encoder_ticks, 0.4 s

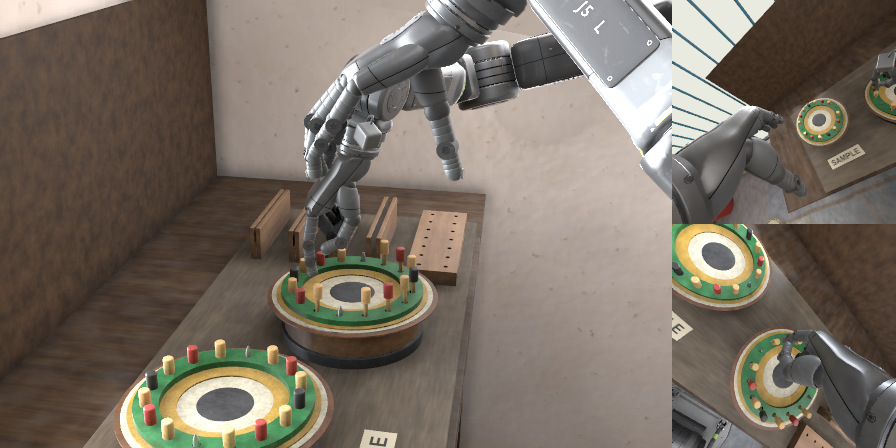R joints 71 11 -74 81 56 -92 57, 485 15 168, -38 -7 -92, 92 11 -38, 0, tips 33 78 94, 28 110 122, 5 40 64, -10 37 59, -22 37 55. L joints 71 70 -37 121 75 -95 40, 414 319 394, 0 0 -100, -100 5 0, 96, tips 15 12 123, 21 -106 124, 4 -106 125, -13 -107 122, -28 -104 102. Torso joints 333. Base. Camera 347 998 620, 15 -91 -39, -99 -16 0
2859,2171,1212,2970,2682,1002,2696,0,33,78,94,28,110,122,5,40,64,-10,37,59,-22,37,55,2855,2840,1622,3429,2906,964,2506,96,15,12,123,21,-106,124,4,-106,125,-13,-107,122,-28,-104,102,333,0,0,2048

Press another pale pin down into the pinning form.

2842,2166,1203,2983,2669,1006,2714,0,33,78,94,28,110,122,5,40,64,-10,37,59,-22,37,55,2855,2840,1621,3429,2905,964,2506,96,15,12,123,21,-106,124,4,-106,125,-13,-107,122,-28,-104,102,333,0,0,2048
